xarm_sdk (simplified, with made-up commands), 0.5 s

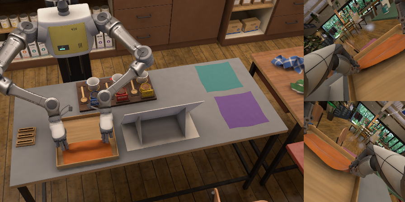R 777 -123 879, 21 1 -98, 98 3 21, 0, tips 17 42 135, 27 55 136, 7 55 136, -11 47 60. L 789 90 880, 21 -3 -98, -97 11 -21, 0, tips 17 -41 136, 26 -54 136, 8 -56 136, -11 -46 60. Base. Camera 1745 21 2231, -64 21 -74, 28 96 3
right.set_servo_cartesian([777.4, -122.9, 879.2, 167.9, -0.1, 91.5])
right.set_gripper_position(0)
right.move_thumb(17.1, 42.5, 135.1)
right.move_index(26.5, 55.0, 136.0)
right.move_middle(6.7, 55.3, 135.6)
right.move_ring(-11.5, 46.7, 60.2)
left.set_servo_cartesian([788.6, 89.6, 880.4, -167.8, -0.2, -96.5])
left.set_gripper_position(0)
left.move_thumb(16.8, -40.9, 136.0)
left.move_index(26.0, -53.7, 135.5)
left.move_middle(7.8, -56.1, 135.8)
left.move_ring(-10.9, -46.2, 60.1)
base.move(0.0, 0.0, 0.0)

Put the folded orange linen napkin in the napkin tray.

right.set_servo_cartesian([759.0, -122.3, 864.1, 168.0, -0.1, 91.6])
right.move_thumb(19.1, 63.5, 127.1)
right.move_index(23.1, 44.3, 132.1)
right.move_middle(5.6, 46.6, 131.0)
right.move_ring(-11.5, 46.8, 60.3)
left.set_servo_cartesian([770.5, 91.2, 864.5, -168.0, -0.2, -96.5])
left.move_thumb(19.8, -65.2, 127.0)
left.move_index(22.9, -44.3, 131.7)
left.move_middle(6.3, -47.6, 131.2)
left.move_ring(-10.9, -46.1, 60.4)
base.move(0.0, -0.1, 0.0)
